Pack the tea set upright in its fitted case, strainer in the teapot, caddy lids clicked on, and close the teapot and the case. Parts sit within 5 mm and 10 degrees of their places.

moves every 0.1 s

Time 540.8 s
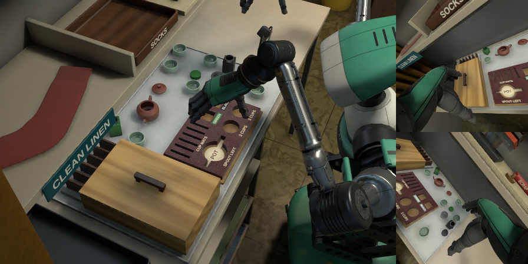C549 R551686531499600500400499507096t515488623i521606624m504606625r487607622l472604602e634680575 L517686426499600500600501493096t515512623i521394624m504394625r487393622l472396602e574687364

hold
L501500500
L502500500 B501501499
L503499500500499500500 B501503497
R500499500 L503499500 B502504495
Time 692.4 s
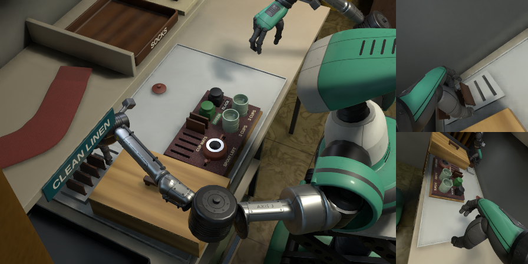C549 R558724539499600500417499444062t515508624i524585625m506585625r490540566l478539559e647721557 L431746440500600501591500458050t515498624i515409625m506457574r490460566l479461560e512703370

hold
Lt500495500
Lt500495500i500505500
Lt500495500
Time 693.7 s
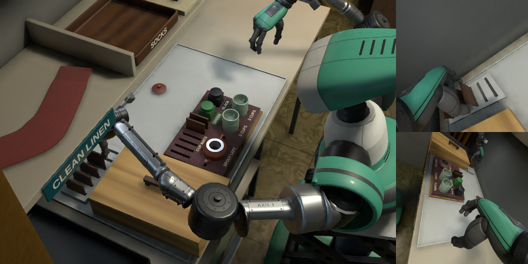C549 R558724539499600500417499444062t515508624i524585625m506585625r490540566l478539559e646721557 L431739441500600501591500458037t515489624i515418625m506456569r490460561l479460555e512701371

L529482531500500502500e502485506
L534490537500500503500m500500497r500499497l500500498
L537495540501500502500
L538498540501500502500m500500497l500499498
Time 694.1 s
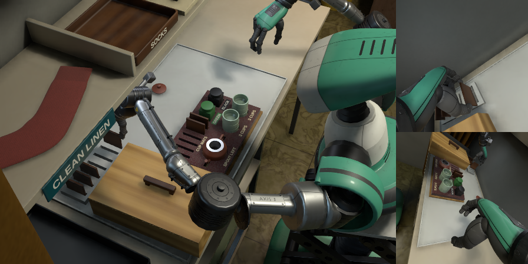C549 R558724539499600500417499444062t515508624i524585625m506585625r490540566l478539559e646721557 L442734454497600501591503458037t515489624i515418625m506456566r490459558l479460553e512696374

L539498537e501492513
L543498532501500501500m500499498r499499499l500499499e502490510
L548497522501500501500e503489502
L552497509501500501500
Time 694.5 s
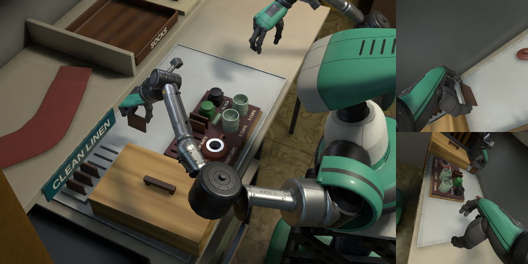C549 R558724539499600500417499444062t515508624i524585625m506585625r490540566l478539559e646721557 L461733470495600502591506458037t515489624i515418625m506456563r490458556l478459551e513692378

L553497498501500501500t502477497m500499500r500498499
L554497493501500501500
L554498491501501501500e505493485
L554499491501501501500e506490488
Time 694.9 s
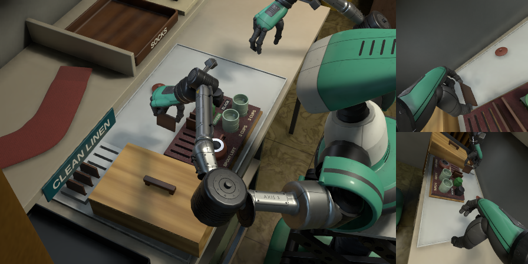C549 R558724539499600500417499444062t515508624i524585625m506585625r490540566l478539559e646721557 L483733469492600504590509458038t515489624i515418625m506455563r490457556l478459551e515690371

L548502491
L538509493500500500500
L523511496
L509507498
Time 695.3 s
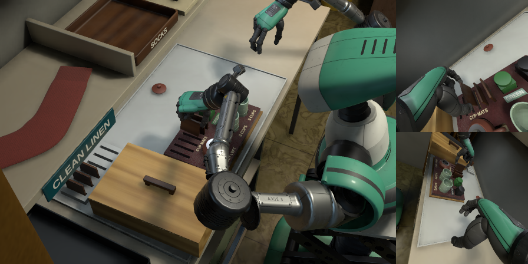C549 R558724539499600500417499444062t515508624i524585625m506585625r490540566l478539559e647721557 L499735466491599505590511458038t515489624i515418625m506455563r490457556l478459551e516688369

L502502499
hold
hold
L500501500
L500503501
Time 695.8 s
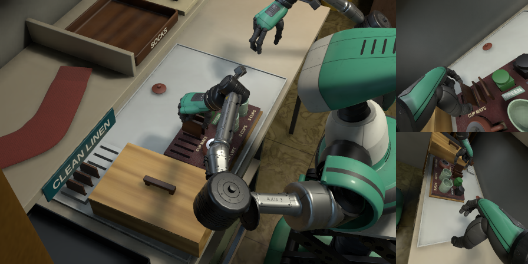C549 R558724539499600500417499444062t515508624i524585625m506585625r490540566l478539559e647721557 L500736466491600505590510458038t515489624i515418625m506455563r490457556l478459551e516689369

L501504500501500500500
L501503500
L500502499
hold
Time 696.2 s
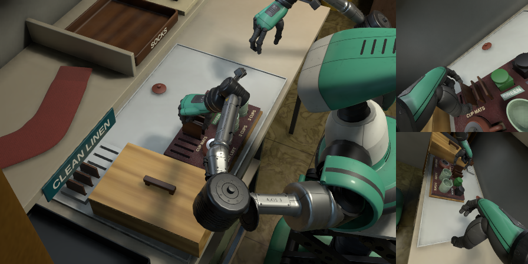C549 R558724539499600500417499444062t515508624i524585625m506585625r490540566l478539559e647721557 L500738466491599506590510458038t515489624i515418625m506455563r490457556l478459551e516689369

L500500500
hold
hold
L500502500499500501500
L501504500
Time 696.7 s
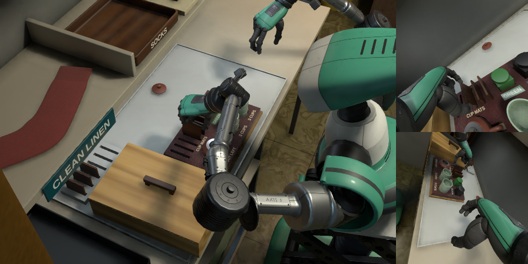C549 R558724539499600500417499444062t515508624i524585625m506585625r490540566l478539559e647721557 L500738466491599505590511458038t515489624i515418625m506455563r490457556l478459551e516689369

L502504499
L502502498500500499500
L499503500498500496500
L496505502496500493500
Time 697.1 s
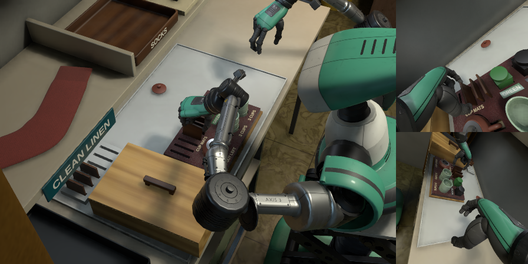C549 R558724539499600500417499444062t515508624i524585625m506585625r490540566l478539559e647721557 L500740466494600503590507458037t515489624i515418625m506455563r490457556l478459551e515690369

L496508503496500493500
L497508502498500496500
L499507500
L499504500
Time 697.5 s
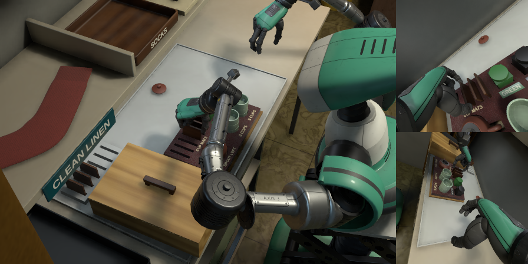C549 R558724539499600500417499444062t515508624i524585625m506585625r490540566l478539559e647721557 L499743467499600500591501458038t515489624i515418625m506455563r490457556l478459551e514692371

L500502500
hold
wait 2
Lt501488499i501512499
L500501500t500501500i500501500
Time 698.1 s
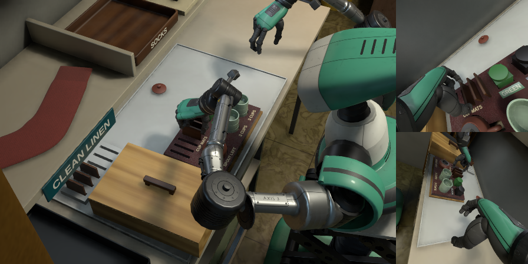C549 R558724539499600500417499444062t515508624i524585625m506585625r490540566l478539559e647721557 L499743467499600500591501458038t516489624i515418625m506455563r490457556l478459551e514692371

Li500499500e500498500
Lt500501500i500499500
L500499499t500502500i500498500
L500497499t500502500i500498500
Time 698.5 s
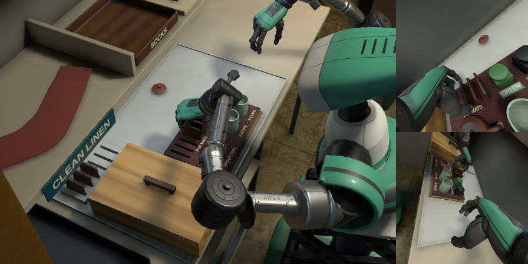C549 R558724539499600500417499444062t515508624i524585625m506585625r490540566l478539559e647721557 L499744467499600500591501458042t515492624i515415625m506455563r490457556l478459551e514691371

L498486499500500499500t500507500i500493500m500501504r500502504l500500502
L494476498t500506500m500502507r500501503l500501503
L479477491i500496500m500502507r500502507l501503504
L464485484t500501500m500500506r500500504l501502505e504499485
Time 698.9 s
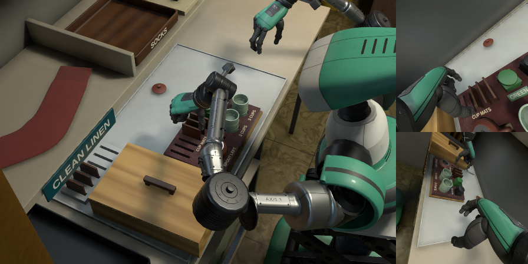C549 R558724539499600500417499444062t515508624i524585625m506585625r490540566l478539559e647721557 L493736464500600500591500458050t516498624i515409625m506457570r490459561l478461555e515690369

L454492479m500500505r500500504l500500503
L452495478r500500502l500500503
L453497479r500500502
L453497479
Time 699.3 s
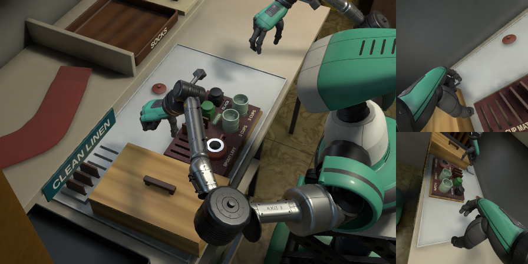C549 R558724539499600500417499444062t515508624i524585625m506585625r490540566l478539559e647721557 L474734455500600500591500458050t515498624i515409625m506457574r490459564l478461559e516693363

L453497479r500501501l501500501
L453498479r500501501e500503495
L453498479
L452498479
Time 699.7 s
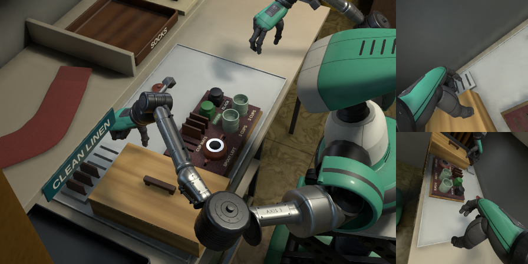C549 R558724539499600500417499444062t515508624i524585625m506585625r490540566l478539559e647721557 L455733446500600500591500458050t515498624i515409625m506457574r490460565l479461559e516695361

L453499479
L453500479
L454501480501501500500
L457503481
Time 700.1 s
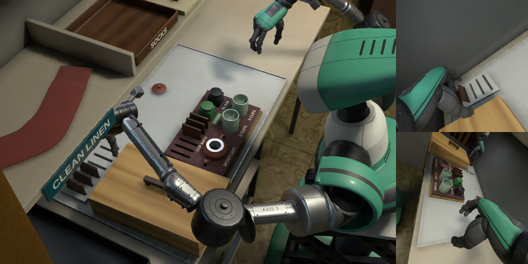C549 R558724539499600500417499444062t515508624i524585625m506585625r490540566l478539559e647721557 L435733437501600501590500457050t515498624i515409625m506457574r490460566l479461559e514698365

L466510485
L477515490
L489512495
hold
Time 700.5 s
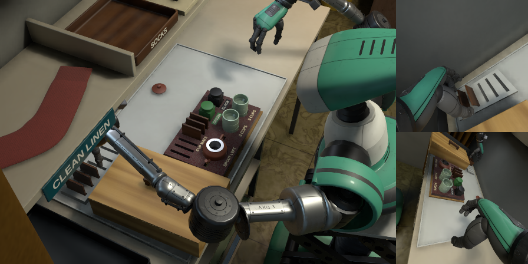C549 R558724539499600500417499444062t515508624i524585625m506585625r490540566l478539559e646721557 L427738433501600501590500457050t515498624i515409625m506457574r490460566l479461559e512701369

hold
hold
L500508500500499501500e501499497
L500516499
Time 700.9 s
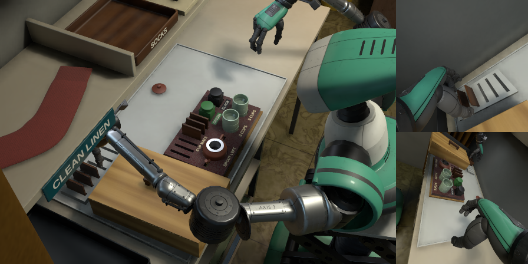C549 R558724539499600500417499444062t515508624i524585625m506585625r490540566l478539559e646721557 L427740433500600501591501458050t515498624i515409625m506457574r490460566l479461559e513701368

L501520499
L501517500
L501510500
hold
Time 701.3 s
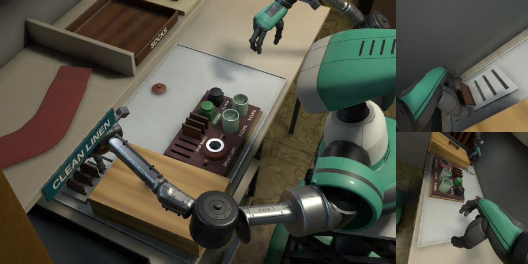C549 R558724539499600500417499444062t515508624i524585625m506585625r490540566l478539559e646722557 L427746433500600501591501458050t515498624i515409625m506457574r490460566l479461559e512703367

L500500500
L500500500
Lt500497500i500502500
Lt500495500i500505500
hold
Lt500496500i500505500
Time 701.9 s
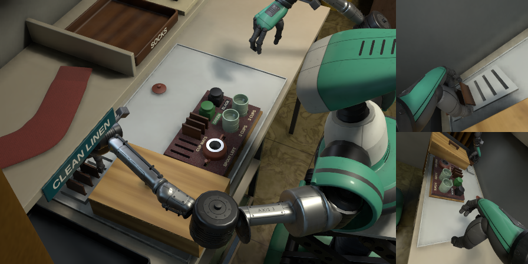C549 R558724539499600500417499444062t515508624i524585625m506585625r490540566l478539559e646722557 L427746433500600501591501458044t515494624i515413625m506457574r490460566l479461559e512703367

Lt500496500i500505500
Lt500496500i500505500
Lt500496500i500505500
hold
Lt500488499i501512499m500500498r500500498l500499498
Lt501480498i502520498m500500497r500500497l500500497
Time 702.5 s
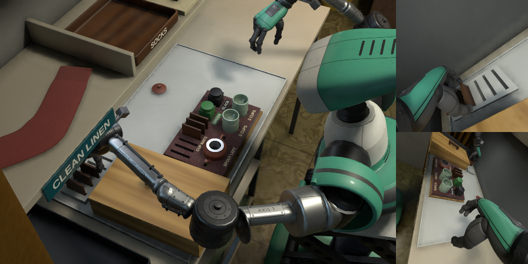C549 R558724539499600500417499444062t515508624i524585625m506585625r490540566l478539559e646722557 L427746433500600501591501458038t515491624i515418625m506457574r490460565l479461559e512703367

L500497500t501478498i502521497m500500497
L501485500t501477497i502523496m500500497r500500497l501500498
L503473503t502477497m500500497r500500497l501499498
L513470514500500501500m500500497l501499498
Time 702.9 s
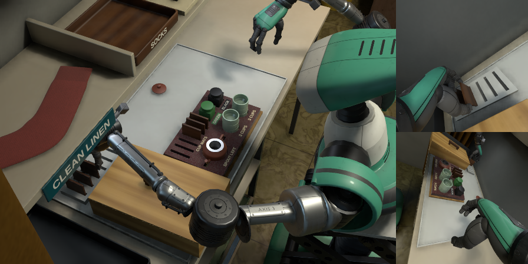C549 R558724539499600500417499444062t515508624i524585625m506585625r490540566l478539559e646722557 L427741433500600502591501458037t515490624i515419625m506457569r490460561l479460556e513702367

L524477527m500500497r500500497l500500498e502486505
L533486537500500502500e502486505
L536493540501500502500m500500497r500499497l500500498
L537497540
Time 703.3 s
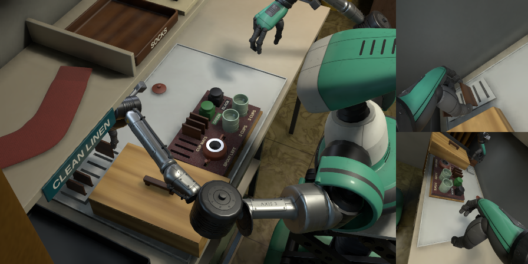C549 R558724539499600500417499444062t515508624i524585625m506585625r490540566l478539559e646721557 L439734447497600502591503458037t516490625i515419625m506457566r490459558l479460553e513697369

L538497539501500501500
L541497536501500502500m500499498r499499499l500499499e501491509
L545497529501500502500e502491504
L550497516501500501500e504490493
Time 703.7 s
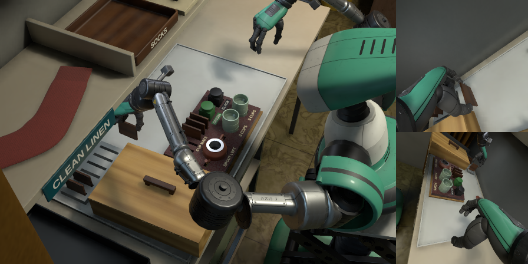C549 R558724539499600500417499444062t515508624i524585625m506585625r490540566l478539559e647721557 L455733462495600503591506458037t516490625i515419625m506456563r490458557l478459552e513694372

L554498504501500501500m500499499r500499499l500499499
L555497496501501501500
L555497493501501501500
L555499492e507492483
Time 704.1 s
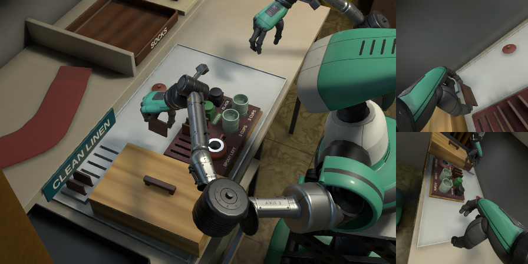C549 R558724539499600500417499444062t515508624i524585625m506585625r490540566l478539559e646721557 L478732463492600505590509458038t516490625i515419625m506455562r490457556l478458551e516691366

L553500492501500501500
L543506493
L531512495
L516510497
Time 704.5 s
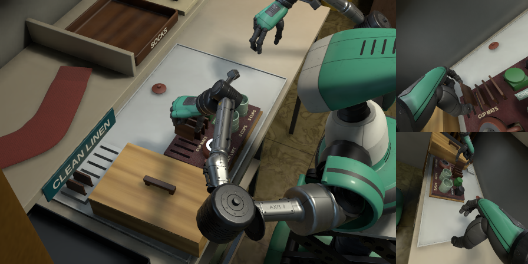C549 R558724539499600500417499444062t515508624i524585625m506585625r490540566l478539559e647721557 L496735461491599506590511458038t516490625i515419625m506455562r490457556l478458551e518690362

L506504499
hold
hold
L500501500
L499503501499501501500
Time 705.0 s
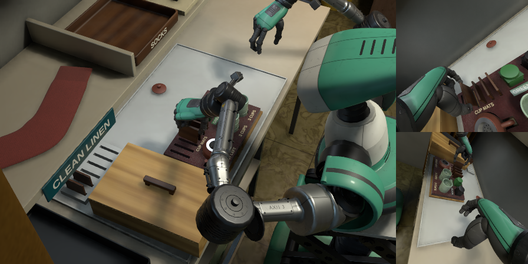C549 R558724539499600500417499444062t515508624i524585625m506585625r490540566l478539559e647721557 L497736460491599506590510458038t516490625i515419625m506455562r490457556l478458551e517690362

L499504501
L500504500
hold
hold
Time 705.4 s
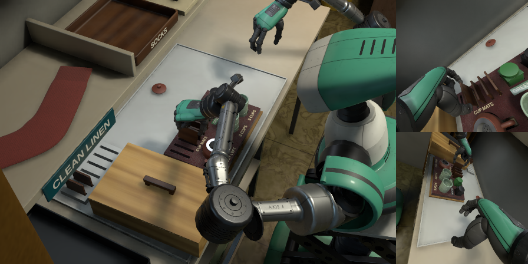C549 R558724539499600500417499444062t515508624i524585625m506585625r490540566l478539559e647721557 L497738461491599505590510457038t516490625i515419625m506455562r490457556l478458551e517691362

hold
L500502500500499500500
L501504500
L502504499
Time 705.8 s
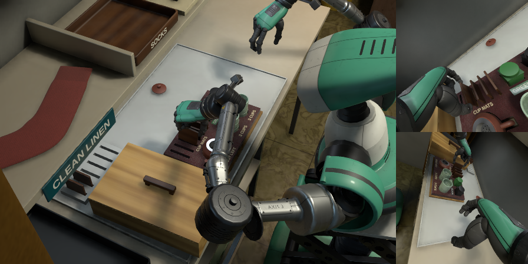C549 R558724539499600500417499444062t515508624i524585625m506585625r490540566l478539559e647721557 L497739461491599505590511458038t516490625i515419625m506455562r490457556l478458551e517691363

L502502499500500499500
L499503500498500496500
L496506502497500492500
L496509502497500493500e498501506
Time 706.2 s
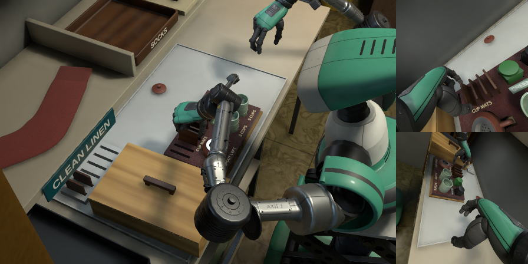C549 R558724539499600500417499444062t515508624i524585625m506585625r490540566l478539559e647721557 L497741461498600502590503458038t516490625i515419625m506455562r490457556l478458551e516692364

L497509502498500496500e499499505
L499506501
L500504500
hold
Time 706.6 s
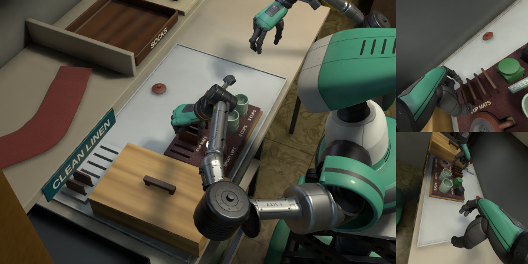C549 R558724539499600500417499444062t515508624i524585625m506585625r490540566l478539559e647721557 L496743461500600501590501457038t516490625i515419625m506455562r490457556l478458551e516692365

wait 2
L500500500t500488499i501511499
L500501500t500499500i500501500
Lt500501500i500499500
Lt500502500i500499500
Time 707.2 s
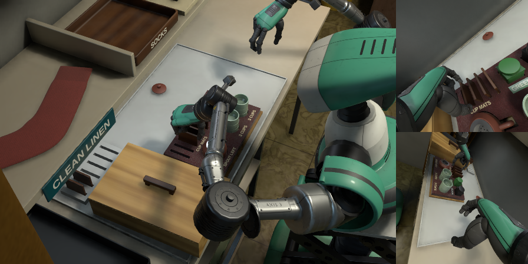C549 R558724539499600500417499444062t515508624i524585625m506585625r490540566l478539559e647721557 L496744461500600501590501457041t515492624i515416625m506455562r490457556l478458551e516692365

L500499500t500502500i500499500
L500496500t500502500i500498500
L498486499t500507500i500492500m500501504r500500503l500501503
L494476497t500505500i500493500m500502507r500501504
L479477490m500501508r500502507l501502506
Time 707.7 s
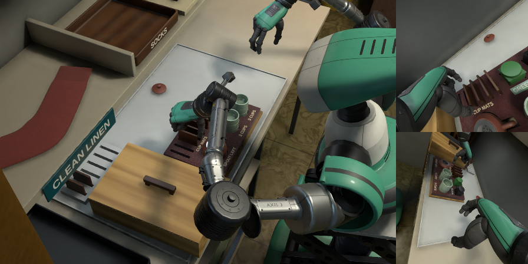C549 R558724539499600500417499444062t515508624i524585625m506585625r490540566l478539559e647721557 L495739461500600501590501457049t515497625i515410625m506456566r490458558l478459553e516691364

L464485483m500500506l500501503
L454492479m500500505r500500503l500500503
L452495478r500500502l500500502e503505488
L452496478r500500502e502505490
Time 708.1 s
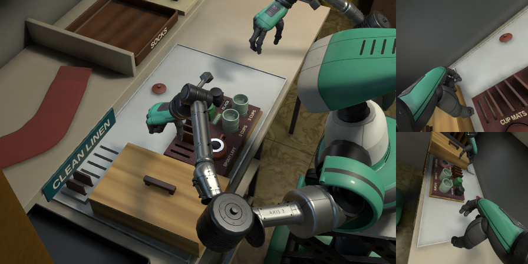C549 R558724539499600500417499444062t515508624i524585625m506585625r490540566l478539559e647721557 L478734453500600501590500457050t515498625i515409625m506457574r490459564l478460557e518693359

L452496478500500500500r500500502e501505494
L453497478r500500502l501500501
L453500477
L452499478
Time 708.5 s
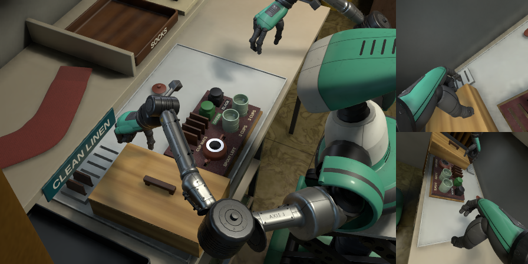C549 R558724539499600500417499444062t515508624i524585625m506585625r490540566l478539559e647721557 L459733443500600501590500457050t515498625i515409625m506457574r490459566l479460559e518695357

L452499478l500501501
L453499479
L454500478e496502510
L454501479
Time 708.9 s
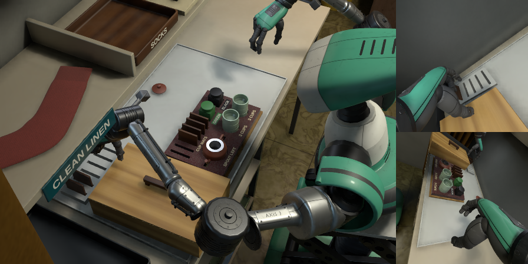C549 R558724539499600500417499444062t515508624i524585625m506585625r490540566l478539559e647721557 L439733434501600501590500457050t515498625i515409625m506457574r490459566l478461560e516698360

L456502479
L466510484
L477516489
L488512495
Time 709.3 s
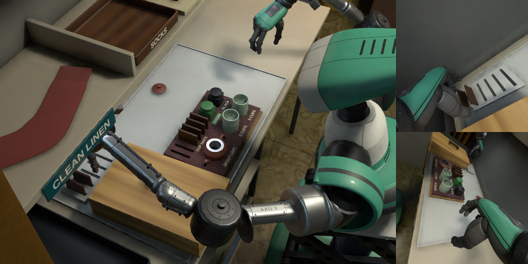C549 R558724539499600500417499444062t515508624i524585625m506585625r490540566l478539559e647721557 L425737426500600501590500457050t515498625i515409625m506457574r490459566l478461560e513700366

hold
hold
hold
L501507500
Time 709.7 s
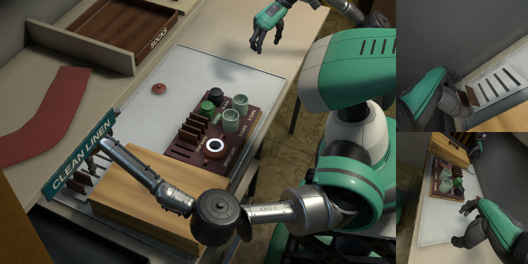C549 R558724539499600500417499444062t515508624i524585625m506585625r490540566l478539559e647721557 L424738426500600501590501457050t515498625i515409625m506457574r490459566l478461560e513701366

L501516500
L500520499
L500517499
L500511500
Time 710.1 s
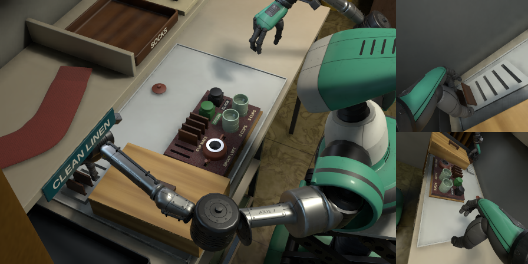C549 R558724539499600500417499444062t515508624i524585625m506585625r490540566l478539559e647721557 L424745426500600501591501458050t515498625i515409625m506457574r490459566l478461560e513704365

hold
hold
L501499500
Lt500498500i500503500
Lt500496500i500505500
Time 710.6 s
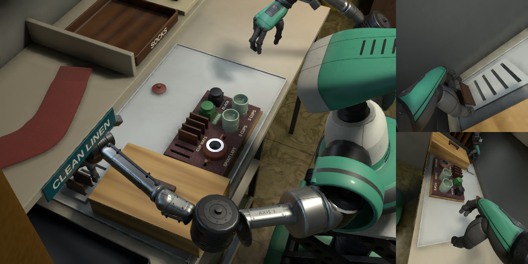C549 R558724539499600500417499444062t515508624i524585625m506585625r490540566l478539559e647721557 L424746426500600501591501458048t516497625i515410625m506457574r490459566l478461560e513704365

Lt500496500i500505500
Lt499496500i500505500
Lt499496500i500505500
Lt500496500i500505500
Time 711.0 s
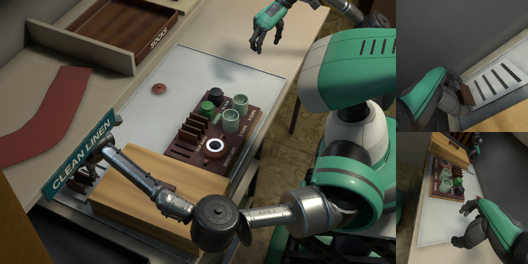C549 R558724539499600500417499444062t515508624i524585625m506585625r490540566l478539559e647721557 L424746426500600501591501458040t515492625i515416625m506457574r490459566l478461560e513704365

Lt500497500i500501500
Li500503500
Lt501490499i501512499m500500498r500500498l501499498
Lt501482499i502520498m500500497r500500497
